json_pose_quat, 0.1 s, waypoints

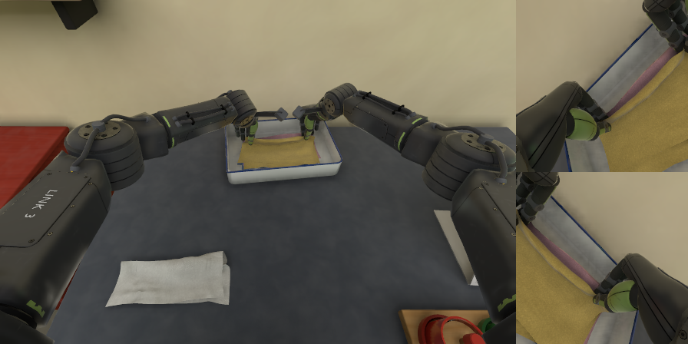R 701 -155 46, 2 0 -100, 95 32 2, 0, tips 13 37 126, 17 49 125, 5 48 126, -13 47 122, -28 49 109. L 679 21 45, 1 1 -100, -100 9 -1, 0, tips 13 -37 126, 17 -51 126, 4 -51 126, -13 -47 121, -28 -49 109. Base. Head 0 50. Camera 102 -1 569, 64 0 -77, 0 -100 0
{"right": {"position": [0.701, -0.155, 0.046], "rotation": [0.007, 0.584, 0.812, 0.004], "gripper": 0.000, "thumb": [0.013, 0.037, 0.126], "index": [0.017, 0.049, 0.125], "middle": [0.005, 0.048, 0.126], "ring": [-0.013, 0.047, 0.122], "little": [-0.028, 0.049, 0.109]}, "left": {"position": [0.679, 0.021, 0.045], "rotation": [0.008, -0.675, 0.737, -0.002], "gripper": 0.000, "thumb": [0.013, -0.037, 0.126], "index": [0.017, -0.051, 0.126], "middle": [0.004, -0.051, 0.126], "ring": [-0.013, -0.047, 0.121], "little": [-0.028, -0.049, 0.109]}, "base": [0.000, 0.000, 0.000], "head": [0.000, 0.873]}

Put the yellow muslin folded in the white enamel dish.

{"right": {"position": [0.702, -0.155, 0.043], "thumb": [0.017, 0.064, 0.115], "index": [0.019, 0.036, 0.120], "middle": [0.005, 0.042, 0.123], "ring": [-0.013, 0.048, 0.122], "little": [-0.027, 0.050, 0.109]}, "left": {"position": [0.680, 0.021, 0.037], "rotation": [0.023, -0.675, 0.737, -0.021], "thumb": [0.017, -0.063, 0.116], "index": [0.019, -0.036, 0.120], "middle": [0.004, -0.043, 0.123]}, "head": [0.003, 0.872]}
